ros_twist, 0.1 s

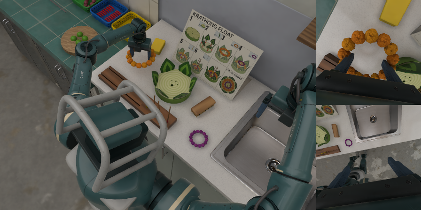R 371 -305 1456, 0 0 -100, 0 -100 0, 110. L 572 433 1010, 0 0 -100, 45 -89 0, 81. Base. Camera -86 -271 2109, 38 34 -86, 66 -75 0

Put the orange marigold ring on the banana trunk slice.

right_twist: {linear: {x: 0.000, y: 0.000, z: 0.000}, angular: {x: 0.00, y: 0.00, z: 0.00}}
right_gripper: {position: 0.110}
left_twist: {linear: {x: 0.047, y: -0.145, z: 0.206}, angular: {x: 0.00, y: 0.00, z: 0.00}}
left_gripper: {position: 0.085}
cmd_vel: {linear: {x: 0.000, y: 0.000}, angular: {z: 0.00}}
